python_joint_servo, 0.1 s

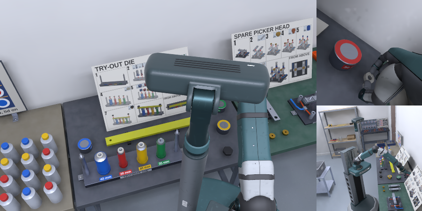R joints -28 51 81 10 0, 662 335 11, 0 0 -100, 88 47 0, 8, tips 18 31 106, 18 65 107, 6 43 69. Torso joints 625. Base. Camera -392 78 1166, 56 30 -77, 46 -89 -1
arm.servo_j([-0.485, 0.894, 1.420, 0.179, -0.002])
arm.gripper.move(0.008)
arm.move_thumb(0.018, 0.031, 0.106)
arm.move_index(0.018, 0.065, 0.107)
arm.move_middle(0.006, 0.043, 0.069)
torso.move(0.625)
base.move(0.000, 0.000, 0.000)

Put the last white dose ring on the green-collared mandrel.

arm.servo_j([-0.521, 0.776, 1.535, 0.188, -0.006])
arm.gripper.move(0.000)
arm.move_thumb(0.018, 0.034, 0.105)
arm.move_index(0.018, 0.061, 0.106)
arm.move_middle(0.006, 0.043, 0.066)
